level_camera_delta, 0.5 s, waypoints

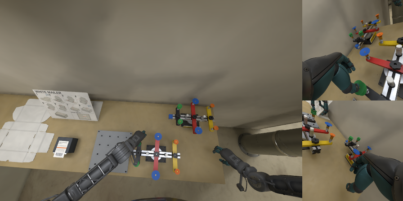R 427 784 -41, 0 100 1, -42 -1 91, 38, tips 15 20 124, 24 73 126, 6 74 125, -10 40 66. L -71 786 56, -1 100 -1, -58 -2 -81, 42, tips 15 -18 124, 23 -74 126, 6 -75 126, -10 -40 66. Base. Camera 1837, 0 92 40, 100 0 0

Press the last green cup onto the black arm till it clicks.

R500499499500500500499t500500500i500501500m500500500r500500500 L441477500501498500499t500499501i500500500m500500500r500500500 B500500500
